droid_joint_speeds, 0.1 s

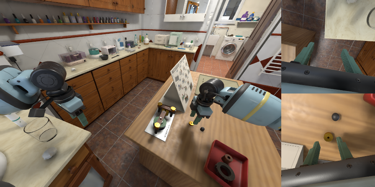R joints 111 37 -82 83 -97 91 -47, 589 -234 55, 0 1 -100, -100 -3 0, 43. L joints 113 67 -72 122 94 -102 34, 427 317 151, 1 0 -100, 36 93 0, 69. Torso joints 371. Base. Head 9 37. Camera 213 13 487, 79 12 -60, 15 -99 0

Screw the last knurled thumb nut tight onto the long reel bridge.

[-0.05, -0.02, -0.02, -0.03, -0.03, -0.05, -0.02, 0.61, 0.00, 0.00, 0.00, 0.00, 0.00, 0.00, 0.00, 0.37, 0.000, 0.000, 0.000, 0.00, 0.00, 0.00]
